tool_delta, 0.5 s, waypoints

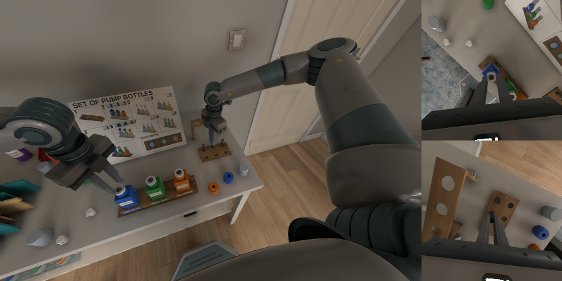R 15 525 471, 0 100 0, 54 0 -84, 11. L -303 427 196, -1 100 0, 28 0 96, 25. Base. Camera 1383, 0 74 67, 100 -1 0

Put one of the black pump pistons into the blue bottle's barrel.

R416535419501500499497 L599522478500500462500 B500501500
